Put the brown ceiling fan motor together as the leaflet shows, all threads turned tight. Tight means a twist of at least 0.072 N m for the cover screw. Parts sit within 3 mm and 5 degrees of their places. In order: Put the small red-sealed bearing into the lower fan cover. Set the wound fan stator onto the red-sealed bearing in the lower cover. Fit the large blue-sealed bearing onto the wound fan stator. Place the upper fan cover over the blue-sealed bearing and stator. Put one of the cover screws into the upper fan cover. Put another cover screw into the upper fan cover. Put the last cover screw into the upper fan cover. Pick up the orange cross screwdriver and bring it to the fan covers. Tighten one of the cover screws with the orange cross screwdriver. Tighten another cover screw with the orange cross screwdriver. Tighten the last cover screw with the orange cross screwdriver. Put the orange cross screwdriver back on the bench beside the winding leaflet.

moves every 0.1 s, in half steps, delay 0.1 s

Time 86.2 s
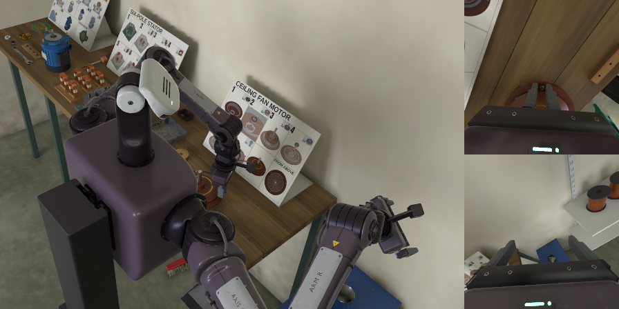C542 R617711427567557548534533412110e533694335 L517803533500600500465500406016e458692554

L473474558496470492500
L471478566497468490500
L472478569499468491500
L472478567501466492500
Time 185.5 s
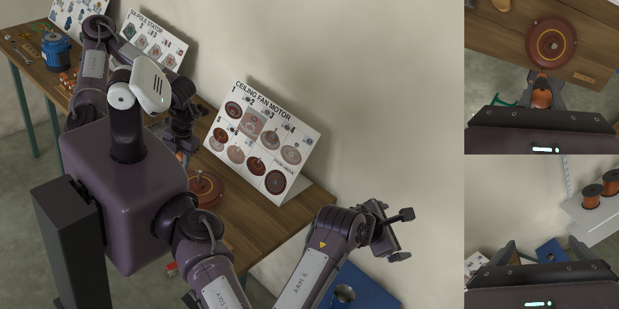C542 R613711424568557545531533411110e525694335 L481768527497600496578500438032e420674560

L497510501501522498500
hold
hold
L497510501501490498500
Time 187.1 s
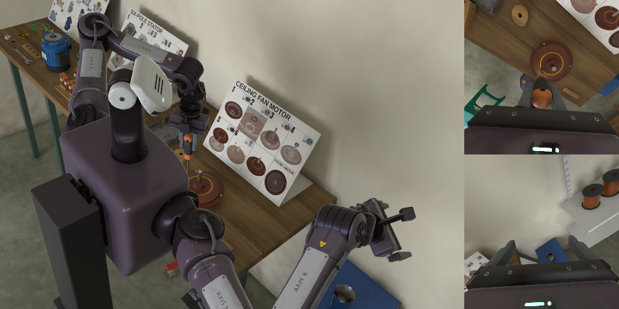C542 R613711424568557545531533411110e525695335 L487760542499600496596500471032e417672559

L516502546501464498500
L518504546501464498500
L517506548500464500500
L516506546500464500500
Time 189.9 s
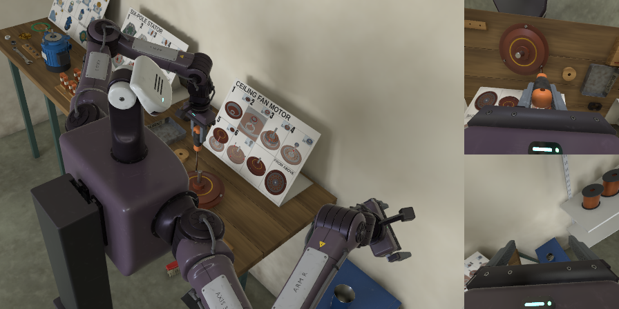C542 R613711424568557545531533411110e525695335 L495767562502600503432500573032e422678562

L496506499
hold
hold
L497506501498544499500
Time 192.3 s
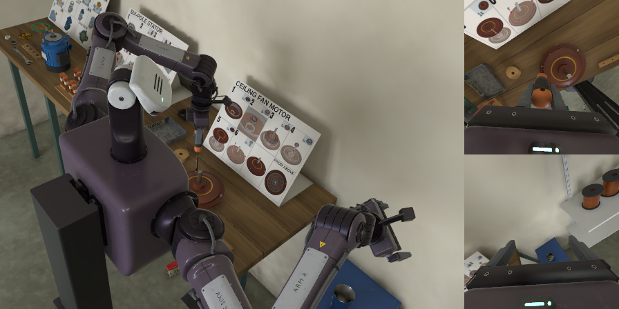C542 R613711424568557545531533411110e525694335 L494767561495600500505500400032e427671559

L497504501498604499500e499504502
L499504504498606499500
L499504502498598499500
L497496501499560497500
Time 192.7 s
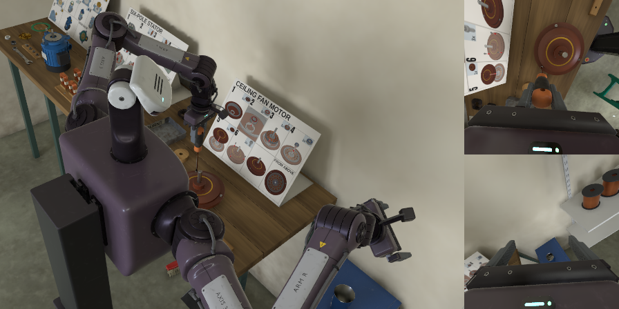C542 R613711424568557545531533411110e525694335 L494767562496600503432499427032e427671559

L496488499499514497500
L496486499500460500500
L497492497500416500500
L497498497500398500500
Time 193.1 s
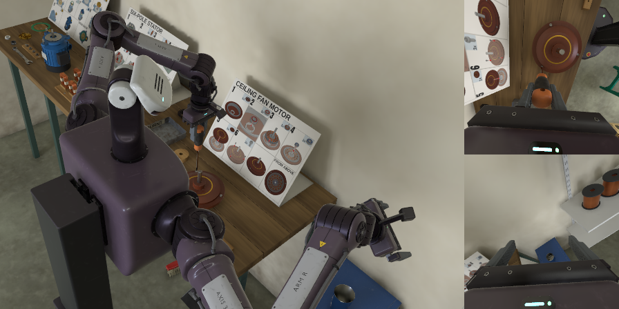C542 R613711424568557545531533411110e525694335 L494766562497600502437500423032e426670559

L496500499500396500500e503508503
L496500499500396500500
L499498497500398500500e501506503
L499498497500398500500
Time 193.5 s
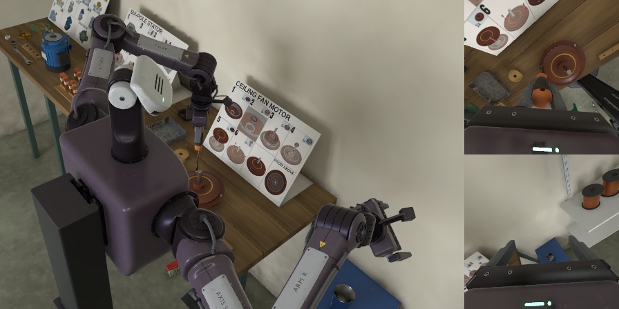C542 R613711424568557545531533411110e525694335 L494766561496600499512500401032e425673560

L499498497500396500500
L497500497500396500500
L498500499500396500500e497510503
L500498500500396500500
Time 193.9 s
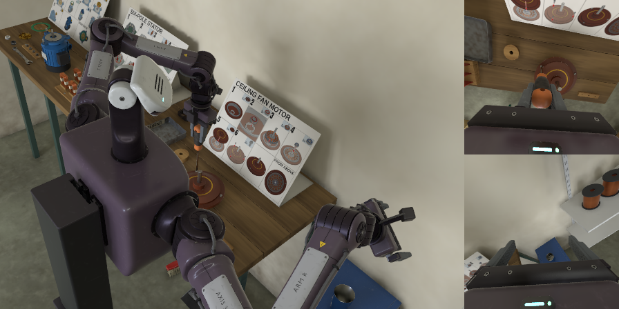C542 R613711424568557545531533411110e525694335 L494766561498600497579500439032e424677561

L500498500502396501500
L498500499502396501500
L500498500500396500500e498498499
L500498500498396499500e497490497
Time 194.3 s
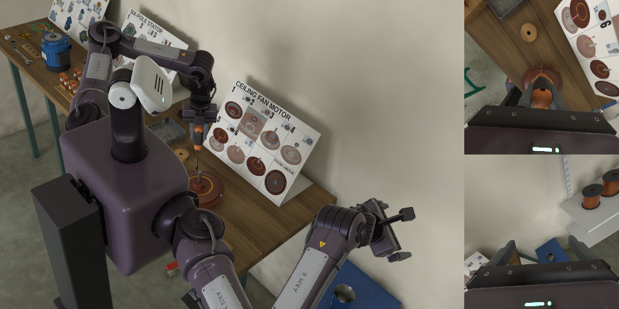C542 R613711424568557545531533411110e525694335 L494766561500600497599500515032e422680562

L500498500500396500500
L497500501500396500500
L497500501500396500500e497508503
L497498501500396500500e501492498
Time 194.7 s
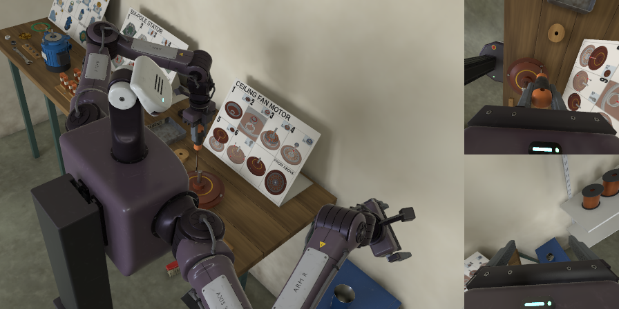C542 R613711424568557545531533411110e525695335 L495766561503600498558500581032e421680562

L499498502500396500500e503490497
L497498501500396500500
L497498501500396500500
L495498502500396500500e507492498
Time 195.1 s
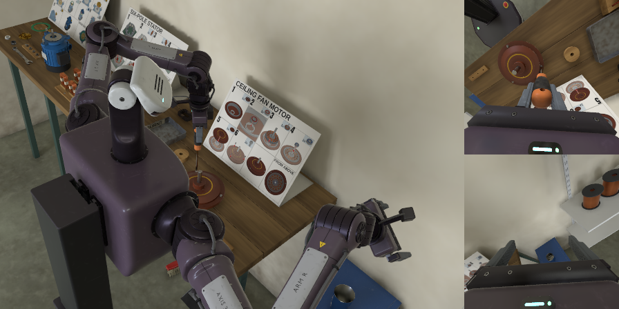C542 R613711424568557545531533411110e525695335 L495766561504600501482500598032e420680562

L495500502500404500500e508484496
L496500499500442500500
L496506499500480500500
L498510499
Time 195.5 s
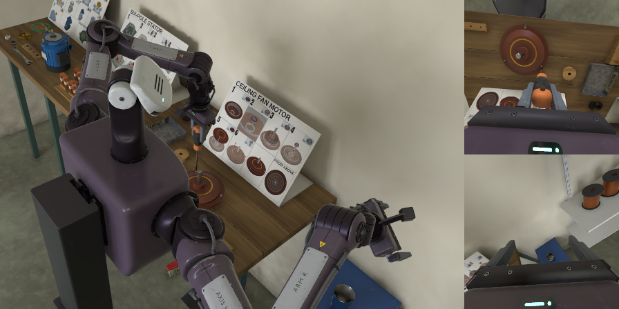C542 R613711424568557545531533411110e525695335 L495766562502600503432500574032e421679562

L497512501
hold
hold
hold
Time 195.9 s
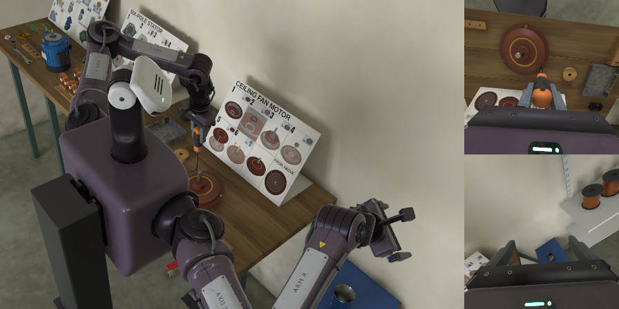C542 R613711424568557545531533411110e525694335 L495767562503600503432500573032e421680562

L496504499500544500500
L499504497500588500500e501492498
L497504497500604500500
L497504497500606500500e503490497
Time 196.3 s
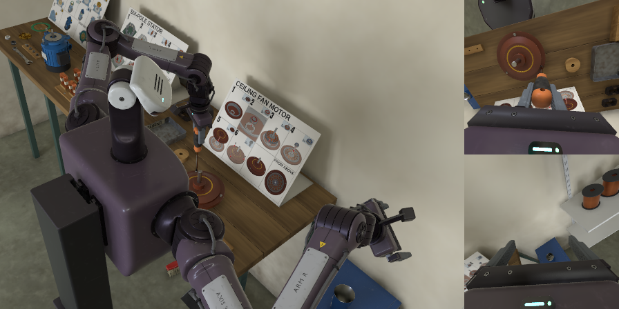C542 R613711424568557545531533411110e525694335 L495767562503600501468500595032e421679562

L496506499500606500500
L496506499500606500500e508488496
L496506499500606500500
L496506499500606500500
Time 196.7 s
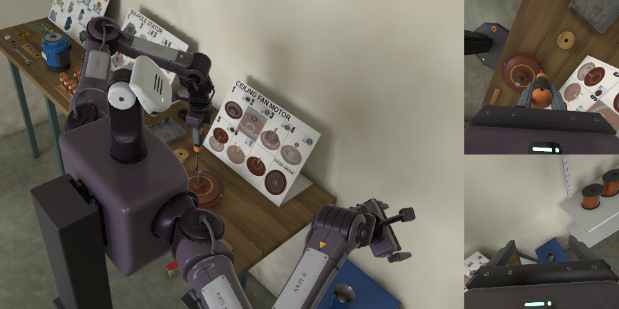C542 R613711424568557545531533411110e525694335 L495767561503600498546500589032e421676561

L494506498500606500500e510486495
L494506498501604498500e507496498
L494506500501606498500
L494506500500606500500
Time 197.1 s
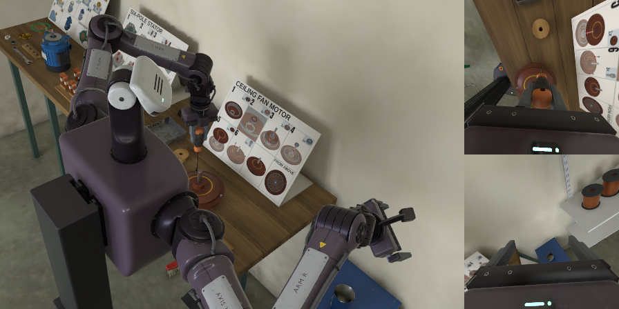C542 R613711424568557545531533411110e525694335 L494767560501600496596500529032e423674560

L496506501500606500500
L496506501501606498500e508504501
L495506502501606498500
L495506502499606497500
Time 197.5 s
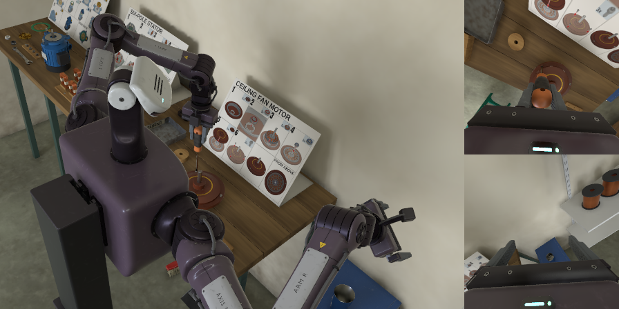C542 R613711424568557545531533411110e525695335 L494768560498600497587501451032e425673560

L495506502499606497500
L496506501501606498500e506502502
L497506501501606498500
L497506503498606499500e504502501
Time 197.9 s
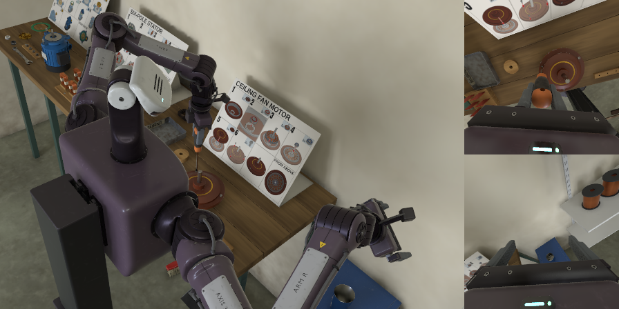C542 R613711424568557545531533411110e525694335 L493768561496600499525501403032e427672559

L497506503498606499500
L497506503499606497500
L497506501499606497500e495508502
L499504502498598499500
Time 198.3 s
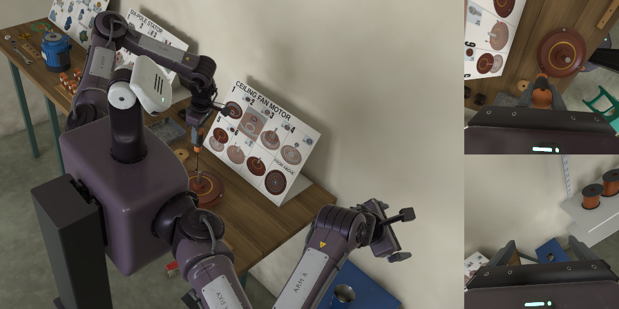C542 R613711424568557545531533411110e525694335 L493768562496600502448500415032e427670559

L499496502498562499500e497506503
L498488499498516499500
L496488499499460497500
L495494496501416498500
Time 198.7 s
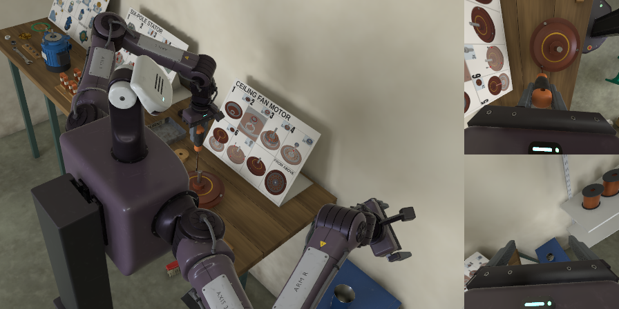C542 R613711425568557545531533411110e525694335 L494766562497600502425499434032e426671559

L495498496500398500500e508508503
L496498499500396500500
L499498497500396500500e506506502
L499500497500396500500
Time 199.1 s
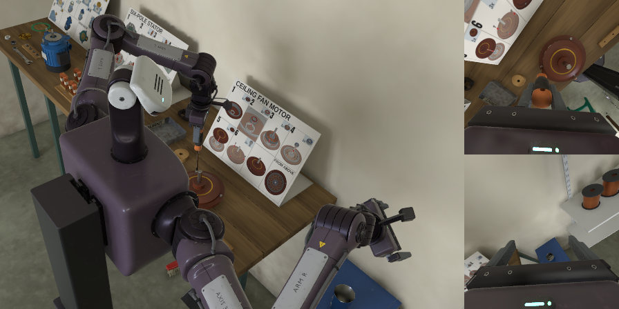C542 R613711424568557545531533411110e525694335 L493766561496600500492500400032e425674560

L499500497500398500500
L496500499500398500500
L496498499500396500500e499512504
L499498497500394500500
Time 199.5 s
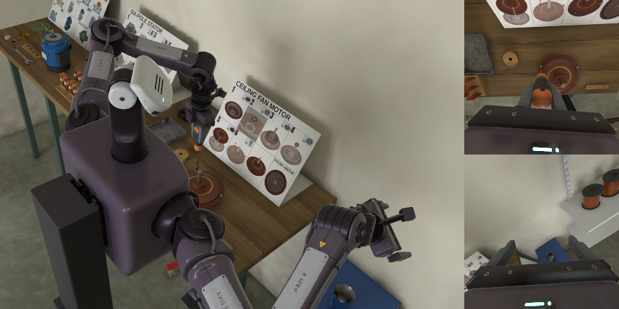C542 R613711424568557545531533411110e525694335 L494766561497600497565500424032e424677561

L501498498500396500500
L501498498500396500500e496496499
L500500500500396500500
L500498500500396500500e497504501
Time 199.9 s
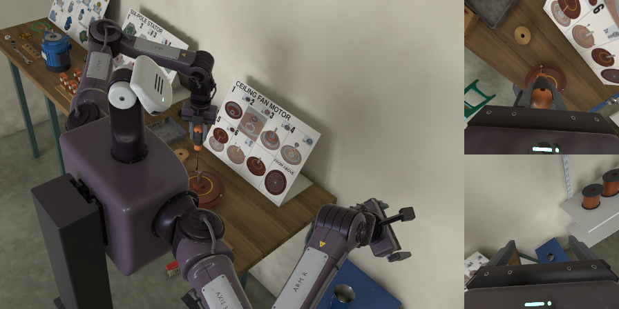C542 R613711424568557545531533411110e525694335 L494766561500600496600500495032e423678562

L498498499500396500500
L499498502502398501500
L499500502500396500500e499506502
L499500502500396500500e499490497
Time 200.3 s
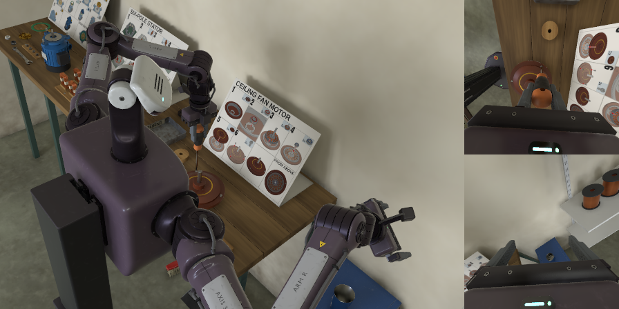C542 R613711424568557545531533411110e525694335 L495766561502600498573500568032e421680562

L497498501500396500500
L497498501500396500500e502504501
L497498501500396500500e502500501
L497498503500396500500e507490498
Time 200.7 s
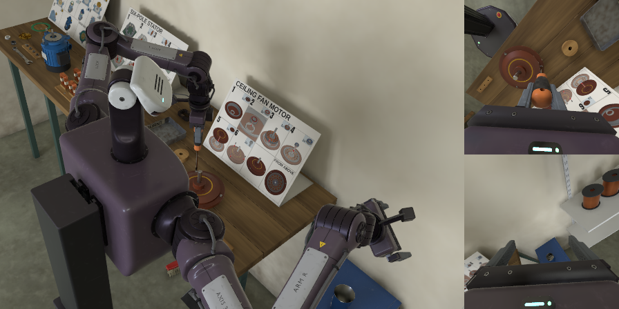C542 R613711424568557545531533411110e525695335 L495766561504600500502500600032e420680562

L495500502500396500500
L496500501500404500500e508502501
L496502501500440500500
L498504499
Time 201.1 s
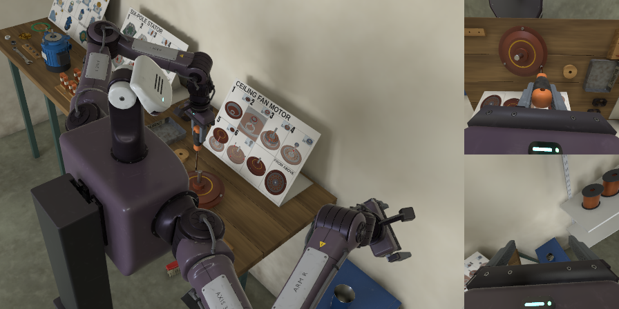C542 R613711424568557545531533411110e525694335 L495766562502600503435499576032e421680562

L498508499
L496510499501500498500
L496508501500498500500
hold
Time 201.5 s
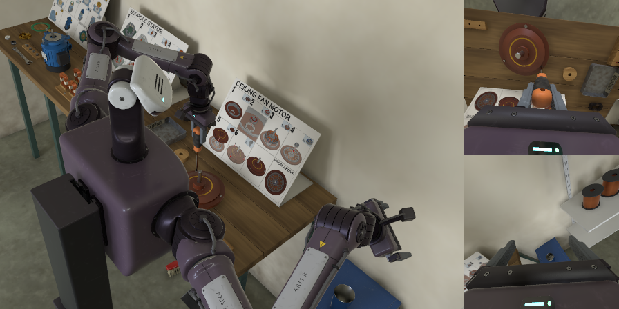C542 R613711424568557545531533411110e525694335 L495768562503600503432500573032e421680562

hold
hold
L496506499500546500500
L497506497500590500500e501494498
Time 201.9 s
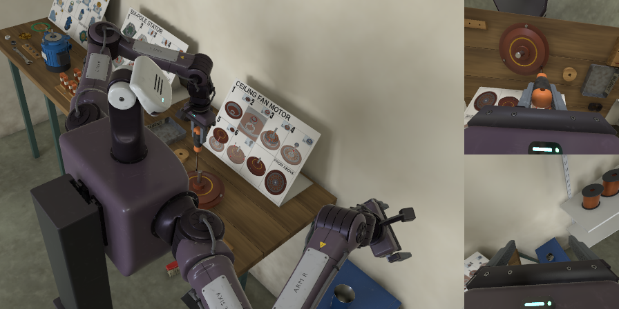C542 R613711424568557545531533411110e525694335 L495768562502600503435499576032e422680562

L496506499500604500500
L496506499500606500500
L496506499500606500500e503490497
L496506499500606500500
